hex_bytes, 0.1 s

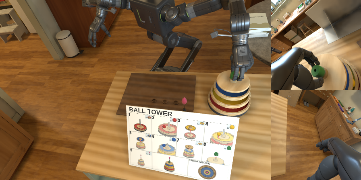R -326 623 1021, 0 100 0, -75 0 -66, 96, tips 15 -12 123, 21 106 124, 4 106 125, -13 107 122, -28 104 102. L 327 679 646, 0 100 1, 4 -1 100, 34, tips 15 -22 124, 24 -71 125, 6 -71 125, -10 -42 57, -22 -41 52. Base. Camera 885, -14 73 67, 98 19 0

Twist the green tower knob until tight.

8008008008008008000008008008008008008008008008008008008008008008008048058017FF804599A3680080080080080080080080080080080080080C810836800800800
